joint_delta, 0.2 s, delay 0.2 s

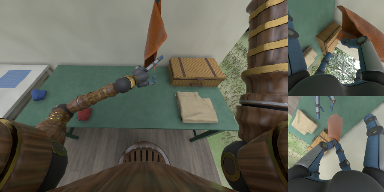R joints 12 123 -88 48 115 -113 42, 768 -64 1437, 0 0 -100, 100 -1 0, 0, tips 0 -10 182, 116 0 177, 1 8 183, -115 0 177. L joints 50 52 -94 139 14 -67 -65, 634 -38 1059, 74 -53 -41, 66 67 33, 56, tips 0 37 179, 146 0 157, 0 -38 179, -146 0 157. Torso joints 320. Base. Head 0 56. Camera 109 1 1552, 55 0 -83, 1 -100 0

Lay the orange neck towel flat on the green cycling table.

R500500500501500500501500t500522487i500500500m499470483r500500500 L429480542453457460536492t500495499i498500501m500506499r502500502 B500500500
